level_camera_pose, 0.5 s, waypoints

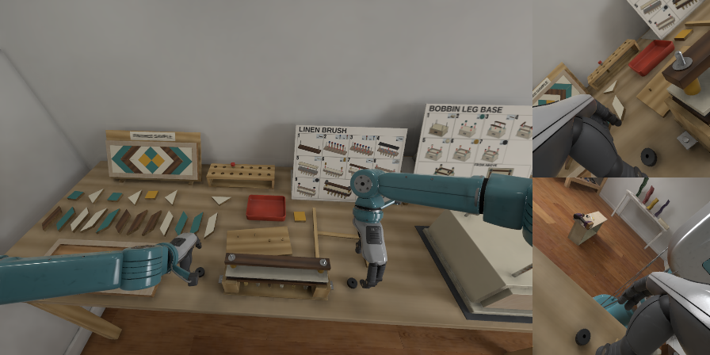R 253 538 251, 0 100 0, -5 0 -100, 69, tips 15 5 124, 21 89 125, 4 89 125. L -205 576 281, 3 100 0, -4 1 -100, 54, tips 15 0 125, 15 -95 127, 6 -43 74. Base. Camera 1424, 0 67 74, 100 0 0
R563634313500600500495500400069t500500500i500500500m500500500 L449644320503600500496501400054t500500500i500500500m500500500 B500500500

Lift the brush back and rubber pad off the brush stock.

R539621313500600500496500400072t500498500i500501500m500502500 L460639318545589499496501400045t500497499i500504498m500499500
